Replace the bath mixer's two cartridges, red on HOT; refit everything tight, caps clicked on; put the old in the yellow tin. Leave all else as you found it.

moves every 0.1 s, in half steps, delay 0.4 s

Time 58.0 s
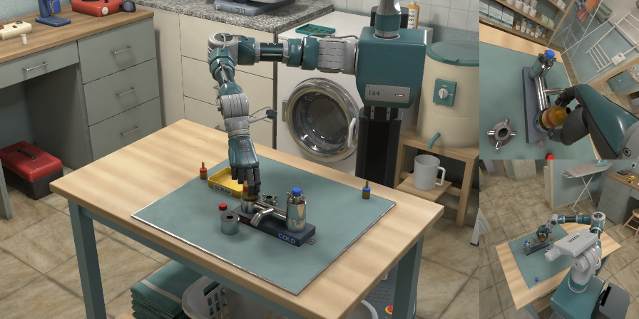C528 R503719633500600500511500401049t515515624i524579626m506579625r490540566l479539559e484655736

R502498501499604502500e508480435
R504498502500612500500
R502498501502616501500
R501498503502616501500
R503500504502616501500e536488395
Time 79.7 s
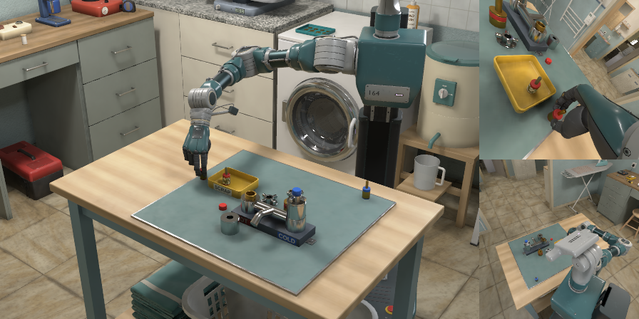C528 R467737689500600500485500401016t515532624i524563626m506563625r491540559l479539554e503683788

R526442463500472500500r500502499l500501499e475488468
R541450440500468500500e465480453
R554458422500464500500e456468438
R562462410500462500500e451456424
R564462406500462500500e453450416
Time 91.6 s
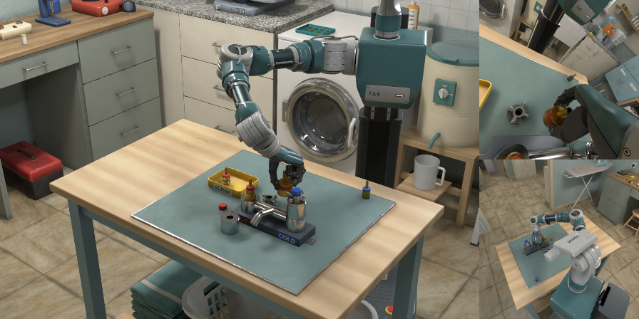C528 R524717637500600500583500555035t515522624i524571625m506572625r490542556l478542551e494652699

R447442491501462503500e524478472
R453452491499462502500e530462470
R463464494499466502500e533452471
R471478495499472502500e532456475
R483498499499478502500e521478479
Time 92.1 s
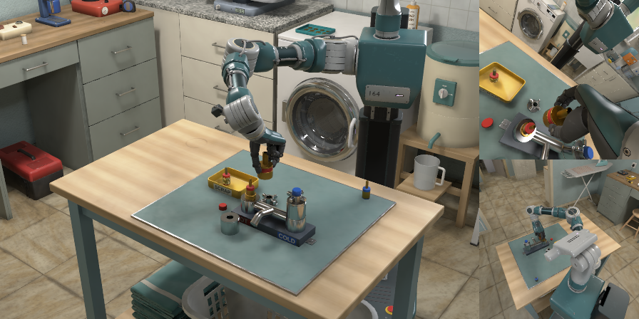C528 R511703635500600500563500578035t515522624i524571625m506572625r490543556l478542551e498647694

R489518499499480502500e512498484
R496538500500480500500
R499554502500482500500
R503556504501488503500
R503544504
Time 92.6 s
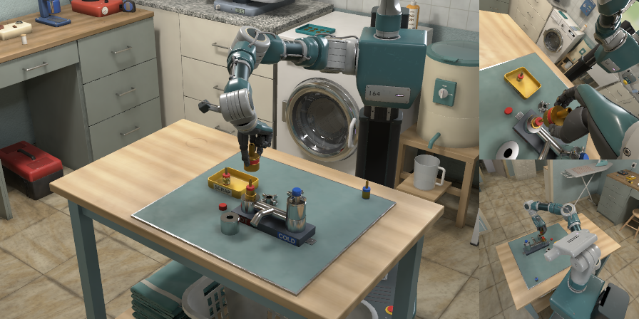C528 R503698633500600500540500592035t515522624i524571625m506572625r490543556l478542551e504638688

R504526502
R504512502498500499500
hold
hold
hold
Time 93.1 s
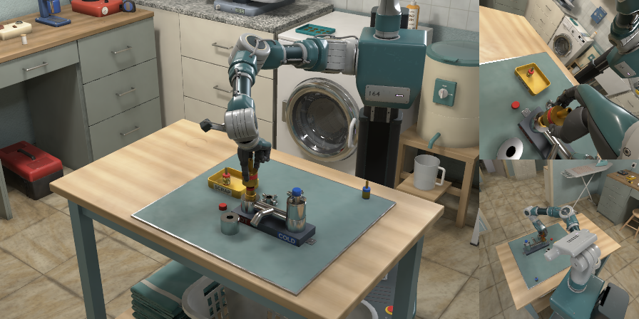C528 R502710633499600500531500595035t515522624i524571625m506572625r490543556l478542551e504643686

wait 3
R504500502
R504504502
R505508503
R504508502
R503508504
R501508503e505500494
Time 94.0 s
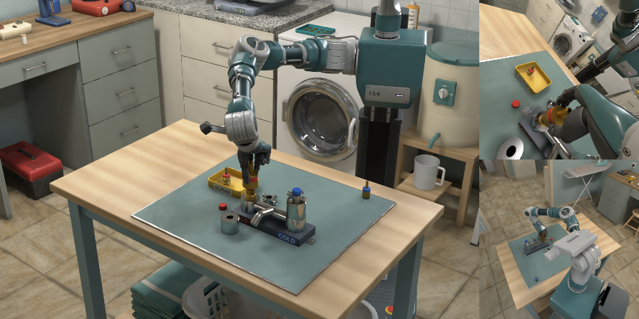C528 R502711633500600500531500595035t515522624i524571625m506572625r490543556l478542551e504643686

R503510504e503504493
R504508502e501512494
R504510502e497520496
R501510503e497520496
R501510503e499514497
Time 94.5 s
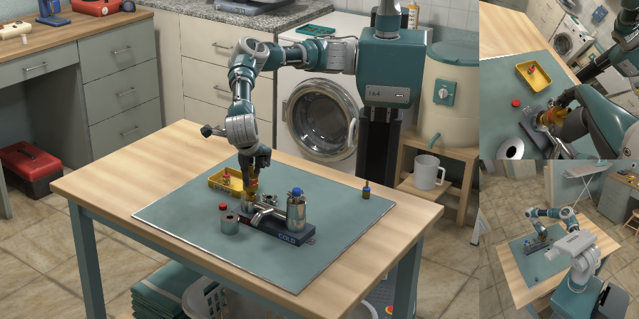C528 R502713634500600500531500595035t515522624i524571625m506572625r490543556l478542551e504644686

R504508502e501512494
R504508502
R504508502
R503510504
R504508502
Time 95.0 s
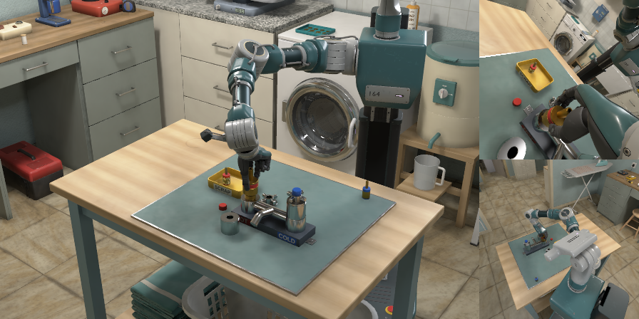C528 R502716634500600500531500595035t515522624i524571625m506572625r490543556l478542551e503647686

R504506502
R504504502
hold
R504498502
hold
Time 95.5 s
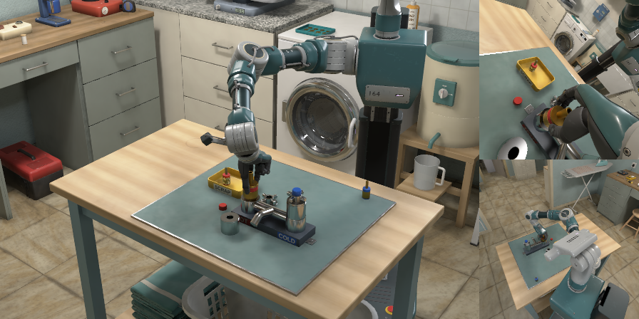C528 R502718634500600500531500595035t515522624i524571625m506572625r490543556l478542551e503648686

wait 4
R504500502500506500500t501517496i499492498m499490497
R504500502500516500500t502521495i499490498m499488496
R504500502500526500500t502522495
R504500502500538500500
R504500502500556500500
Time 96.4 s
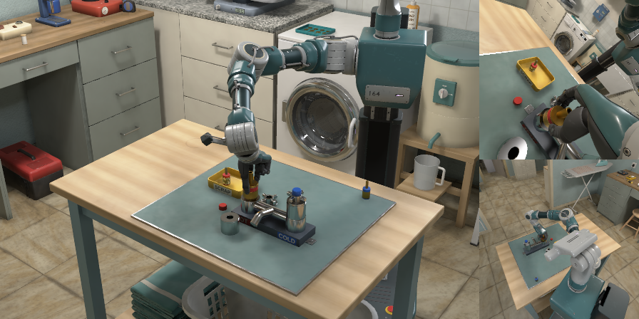C528 R502718634500600500532500595034t515522624i524571625m506572625r490543556l478542551e503648686

R504500502500574500500e480508524
R504500502500592500500
R504500502500606500500
R504500502500614500500e447524586
R504498502500614500500
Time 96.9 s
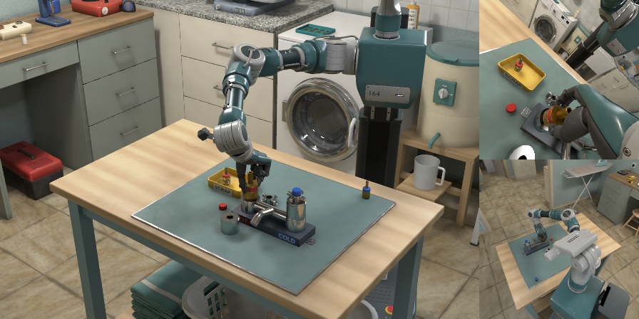C528 R503719634500600500566500575034t516522625i524570625m506571625r490543556l478542551e500650689

R504498502500616500500
R504498500500616500500
R503498499500616500500
R503500499500614500500t500522494
R503500499498604499500e489494576
